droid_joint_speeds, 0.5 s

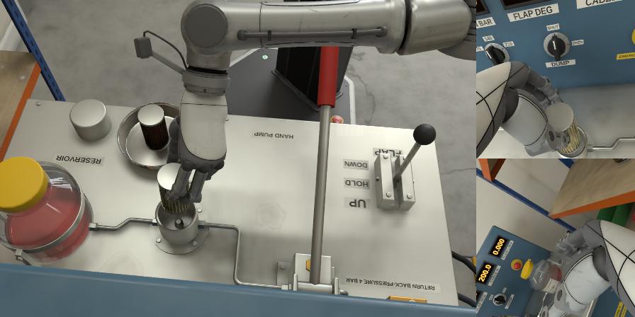R joints 38 56 -13 110 -99 43 -86, 621 -128 1077, 13 99 -6, 96 -14 -25, 104, tips 9 -10 133, 25 112 135, 7 113 135, -11 113 131. L joints 99 81 -89 102 -115 81 -63, 666 380 990, 37 -13 -92, -41 -91 -3, 35, tips 14 -24 134, 26 -76 135, 7 -74 135, -11 -46 60. Torso joints 576. Camera 805 689 1612, -33 -38 -86, -77 64 1

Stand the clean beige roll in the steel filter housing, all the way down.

[0.00, 0.00, 0.00, 0.00, 0.00, 0.00, 0.00, 0.00, 0.000, 0.000, 0.000, 0.000, 0.000, 0.000, 0.000, 0.000, 0.000, 0.000, 0.000, 0.000, -0.04, -0.01, 0.00, -0.05, -0.02, -0.07, -0.04, 0.80, 0.000, 0.000, 0.000, 0.000, 0.000, 0.000, 0.000, 0.000, 0.000, 0.000, 0.000, 0.000, 0.000]
